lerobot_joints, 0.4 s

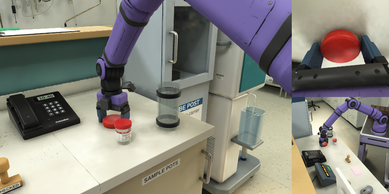R joints 55 56 2 80 -3 44 -120, 664 -652 916, -1 1 -100, -93 36 1, 83. Camera 476 94 1287, 9 -93 -35, -100 -10 -1
{"j1.pos": 54.6, "j2.pos": 56.0, "j3.pos": 2.2, "j4.pos": 80.3, "j5.pos": -2.8, "j6.pos": 44.2, "j7.pos": -120.1, "grip.pos": 89}

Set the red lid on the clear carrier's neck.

{"j1.pos": 54.7, "j2.pos": 55.2, "j3.pos": 2.4, "j4.pos": 80.5, "j5.pos": -3.0, "j6.pos": 45.0, "j7.pos": -120.5, "grip.pos": 71}
